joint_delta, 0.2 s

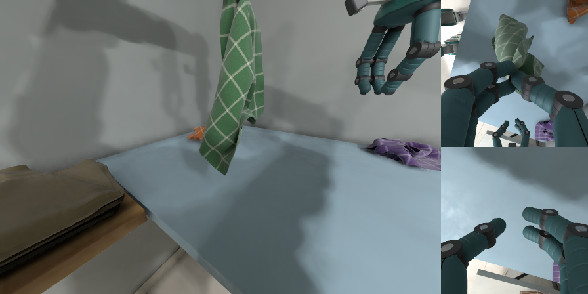R joints 101 65 -56 98 96 -104 57, 512 -209 179, 0 -1 -100, 100 -2 0, 18, tips 0 -18 145, 12 17 147, -12 17 147. L joints 139 45 -86 69 -60 102 53, 522 54 329, -1 -1 -100, 100 -6 -1, 0, tips 0 5 144, 12 -8 147, -12 -5 145. Torso joints 423. Base. Head 10 22. Camera 193 16 173, 91 16 -38, 17 -98 0

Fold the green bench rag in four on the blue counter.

Rt500499500i500500500m500500500 Lt500474483i500523487m500518490 B500500500
